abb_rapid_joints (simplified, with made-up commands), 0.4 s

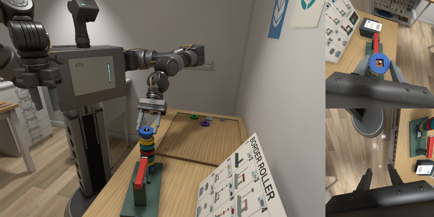R joints 150 40 -118 136 -67 40 -130, 360 -261 1153, 0 0 -100, 74 67 0, 45. L joints 99 30 -98 121 -42 -20 -62, 521 9 1034, 38 -62 -68, -85 -53 1, 56. Torso joints 726. Camera 992 -359 1377, -66 63 -40, 69 73 1
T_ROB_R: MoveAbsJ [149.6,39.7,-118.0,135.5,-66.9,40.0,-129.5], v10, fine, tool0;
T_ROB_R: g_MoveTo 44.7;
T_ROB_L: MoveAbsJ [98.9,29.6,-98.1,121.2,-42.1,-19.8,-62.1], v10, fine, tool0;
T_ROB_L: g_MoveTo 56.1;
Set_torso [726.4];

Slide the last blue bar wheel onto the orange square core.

T_ROB_L: MoveAbsJ [97.6,29.6,-98.4,121.2,-41.4,-20.8,-63.3], v20, fine, tool0;
T_ROB_L: g_MoveTo 46.4;
